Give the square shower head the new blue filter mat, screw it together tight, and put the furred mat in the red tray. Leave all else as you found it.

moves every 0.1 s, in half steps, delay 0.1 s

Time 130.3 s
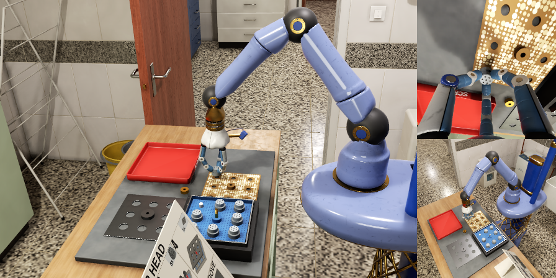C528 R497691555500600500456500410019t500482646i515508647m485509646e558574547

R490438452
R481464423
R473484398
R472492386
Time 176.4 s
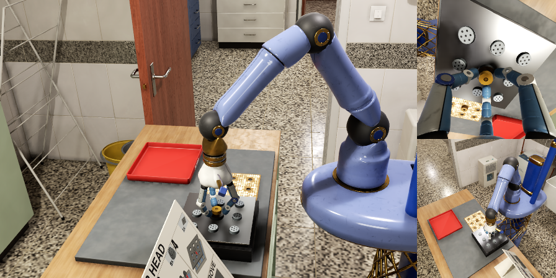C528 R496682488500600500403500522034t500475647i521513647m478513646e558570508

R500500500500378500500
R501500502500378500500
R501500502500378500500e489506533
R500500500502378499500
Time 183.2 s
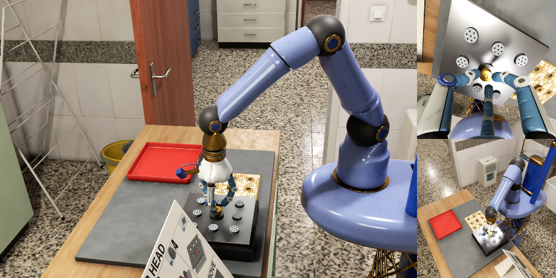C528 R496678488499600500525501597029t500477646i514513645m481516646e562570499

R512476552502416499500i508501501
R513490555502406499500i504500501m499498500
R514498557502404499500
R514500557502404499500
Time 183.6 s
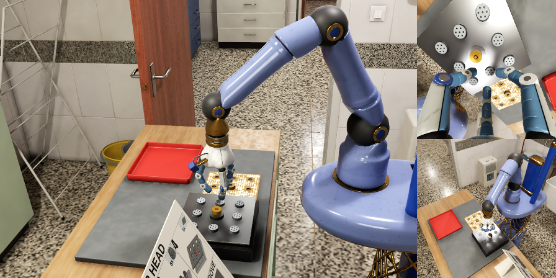C528 R498674499500600500465500594040t500472647i523514646m476515646e565566507

R514500557500404500500
R513500555500406500500
R513500555502406499500
R513500555502406499500
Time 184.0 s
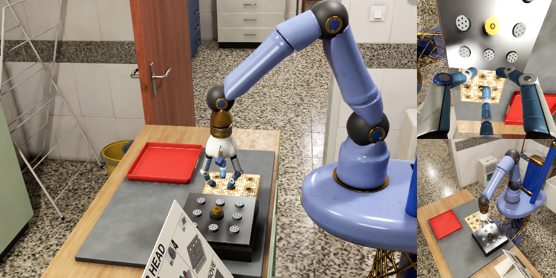C528 R501674511499600499414500550040t500472647i524514646m476514646e568564514

R513500555502406499500
R514500557502404499500
R514500557502404499500
R514500557502402499500
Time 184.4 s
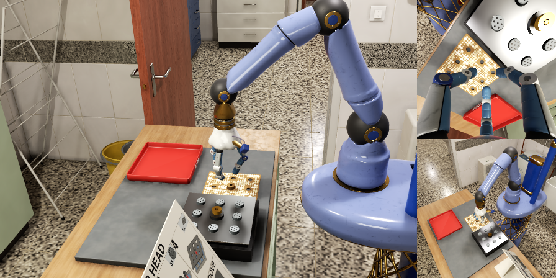C528 R504674523500600500401500483040t500472647i524514646m476514646e570563521

R516506561502396499500
R517514563500394500500
R514532551500412500500
R509548535503440501500
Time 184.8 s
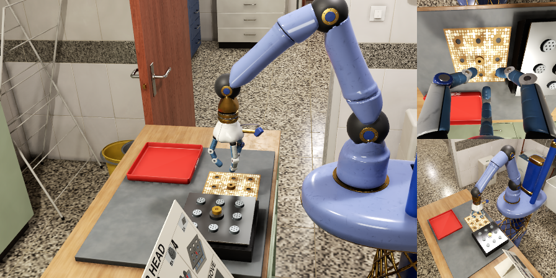C528 R507676535500600499438499421040t500472647i524514646m476514646e571563527

R504560518503468501500
R501564506
R501558502
R500542500
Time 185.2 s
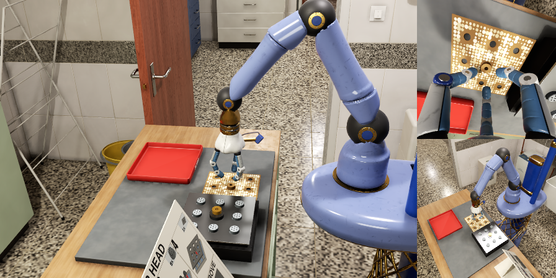C528 R508689539500600500456500410040t500472647i524514646m476514646e564566531

R502522499
R502508499500500500500
hold
hold
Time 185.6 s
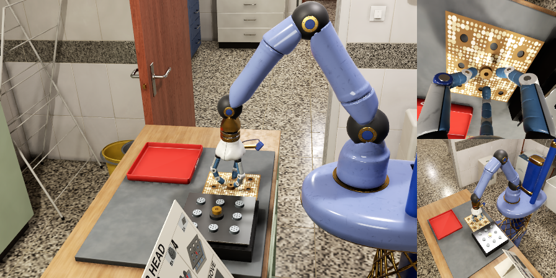C528 R508693538500600500456500410040t500472647i524514646m476514646e561569532

hold
R500510500t500505500i497497500m504498500
R501522502
R501524502t500505500i497497500m504498500
R500520500t500505500i496498500m504497500
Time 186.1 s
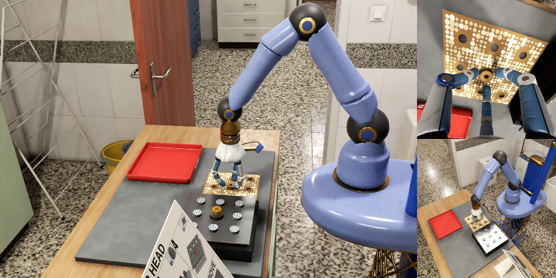C528 R508696539500600500456500410033t500476647i522512646m479513647e559570533

R500510500t500505500i496498500m504497500
Rt500505500i496498500m504497500
Rt500505500i496498500m504498500
Rt500505500i496498500m504498500
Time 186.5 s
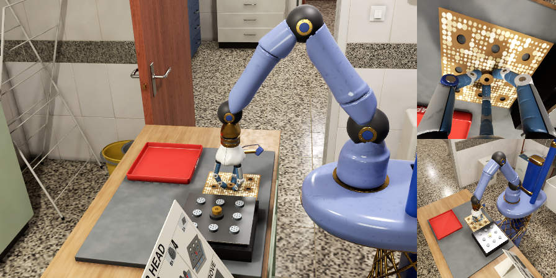C528 R508698539500600500456500410023t500482647i518510647m483510647e558571533

Rt500503499i497499499m503498499
Rt500505497i493496496m507496496
Rt500509495i489494494m511493493
R500498500
R500480500m510494495
R498460501
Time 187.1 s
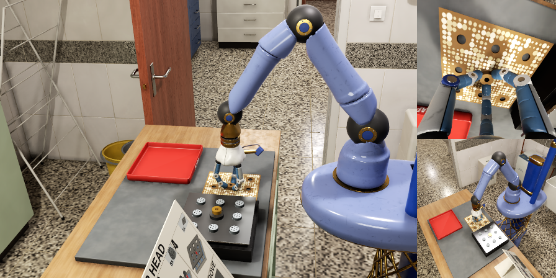C528 R508698539500600500456500410020t500483646i516509646m484509646e558571533

R493448505
R485446511
R468462523
R453484536
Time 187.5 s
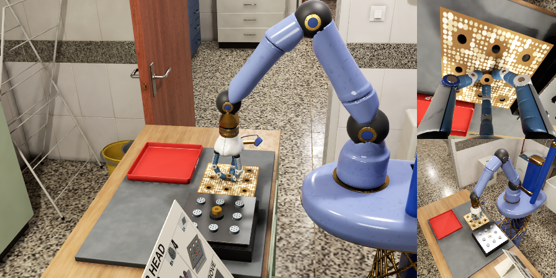C528 R507689540500600500456500410020t500483646i516510646m484509646e563567532

R432496554
R417498565
R409498571
R405500572
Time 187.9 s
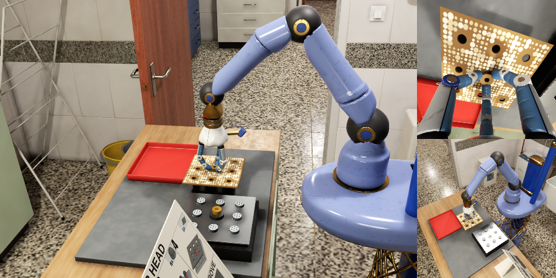C528 R493686550501600499456500410020t500483646i516510646m484509646e556573537

R405500572
R405500572
R407500572
R410500568
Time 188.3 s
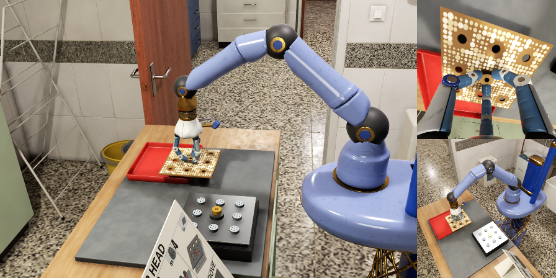C528 R473686565501600499456500410020t500483646i516510646m484509646e543587545

R425502557
R441508545
R461526530
R477544517
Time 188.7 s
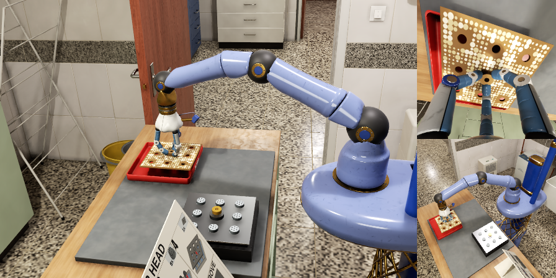C528 R457687577501600499455500410020t500483646i516510646m484509646e532607551

R490548507
R496538502
R500520500
hold
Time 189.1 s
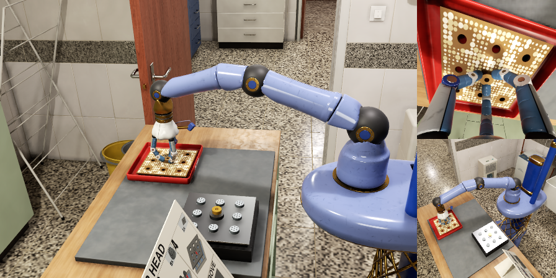C528 R454696579500600499455500410020t500483646i516510646m484509646e529616552

hold
hold
Rt500504499i495497498m505497498
R500496500t500501500i499500500m501500500
Rt500499500i501500500m499500500
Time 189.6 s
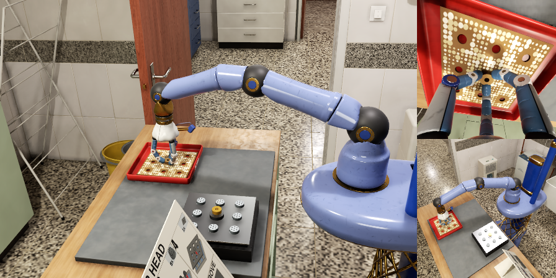C528 R454697579500600500455500410020t500483646i516510646m484509646e529616552

R500494500t500499500i501501500m499501500
R500478500t500498499i502501499m498501499
R502458499t500497499i502501499m498501499
R512434497t500491500i508504500m493504500
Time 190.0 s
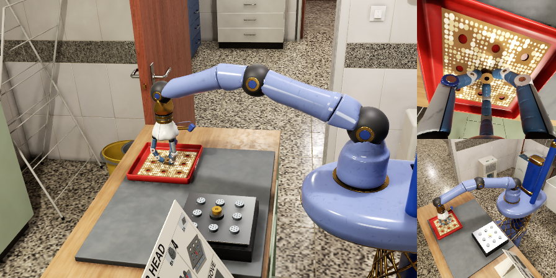C528 R454695579500600500455500410024t500481647i518511646m482510647e529615552

R525420493t500486500i512507500m488507500
R554422489t500484501i513508501m487508501
R582436483t500489500i509505500
R600450480m495503500
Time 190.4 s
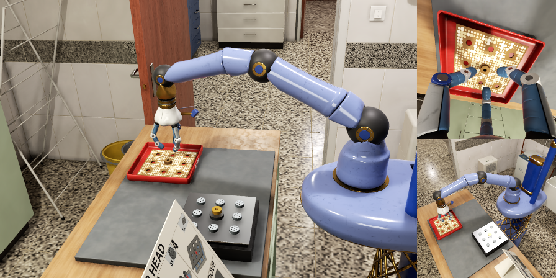C528 R460681578499600500455500410049t500468647i528516646m472516646e535601551

R604458478i502501500
R605462480
R600466480
R578474483
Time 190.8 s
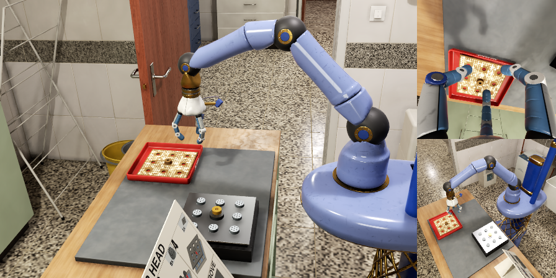C528 R481671574499600500455500410060t500462647i533519646m467519647e553579547

R554482489
R528490494
hold
hold
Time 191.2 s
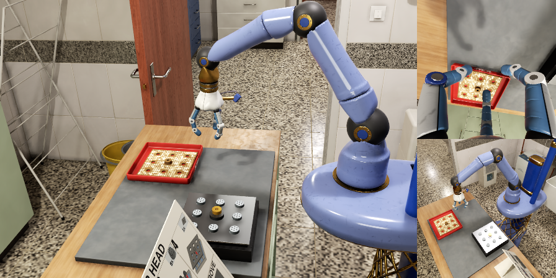C528 R493667572499600500455500410060t500462647i533519646m467519647e563570543

hold
R501500502
hold
hold
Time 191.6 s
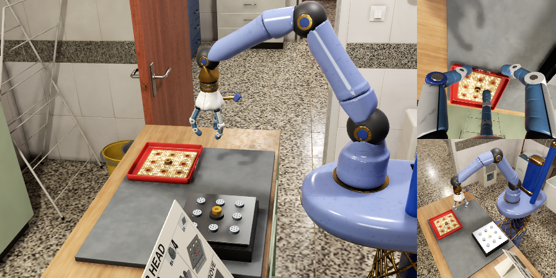C528 R494667572500600500456500410060t500462647i533519646m467519647e562571544

hold
hold
hold
hold
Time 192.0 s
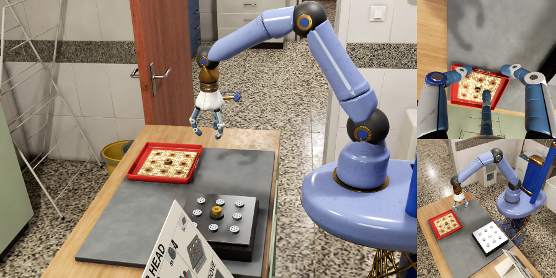C528 R494667572500600500456500410060t500462647i533519646m467519647e562571544

hold
hold
hold
hold
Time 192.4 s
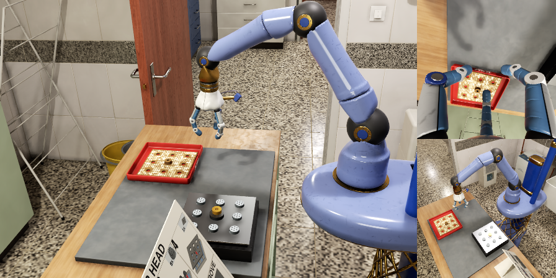C528 R494667572500600500456500410060t500462647i533519646m467519647e562571544

done
